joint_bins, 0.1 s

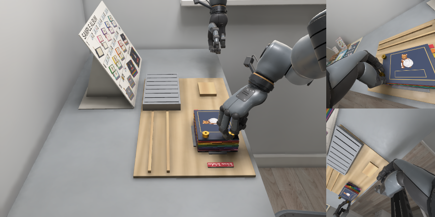R joints 38 90 -52 96 132 -71 87, 490 -330 150, -9 96 -26, 2 -26 -97, 15, tips 17 31 124, 25 63 125, 6 62 125, -13 40 66. L joints 80 50 -110 130 40 -89 147, 452 96 71, 1 -1 -100, -80 -61 0, 13, tips 17 -32 124, 25 -62 124, 6 -61 125, -13 -40 67. Torso joints 672. Base. Camera 551 816 582, 10 -84 -53, -99 -11 -1

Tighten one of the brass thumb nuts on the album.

128 128 128 128 128 128 128 42 128 128 128 128 128 128 128 128 128 128 128 128 128 128 128 128 128 128 128 33 128 128 128 128 129 128 128 125 128 128 128 128 128 128 128 128
